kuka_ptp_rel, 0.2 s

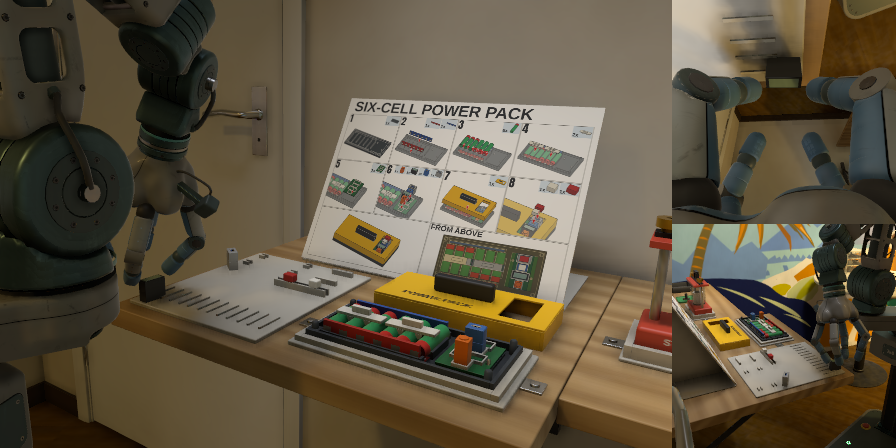R joints 45 -27 -14 147 -30 41 -110, 416 -49 860, 14 35 -93, -41 87 27, 62, tips 0 -41 157, 41 0 157, 0 40 157, -40 0 157. Torso joints 490. Base. Camera -248 -485 1095, 94 23 -24, 24 -97 2

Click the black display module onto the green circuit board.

PTP_REL {A1 2.84, A2 -5.64, A3 3.03, A4 -0.16, A5 1.77, A6 -3.44, A7 0.41}
GRIP(56.8)
SET_thumb({thumb_x 0.0, thumb_y 4.1, thumb_z 0.0})
SET_index({index_x -4.1, index_y 0.0, index_z 0.1})
SET_middle({middle_x 0.0, middle_y -3.1, middle_z 0.1})
SET_ring({ring_x 3.8, ring_y 0.0, ring_z 0.1})
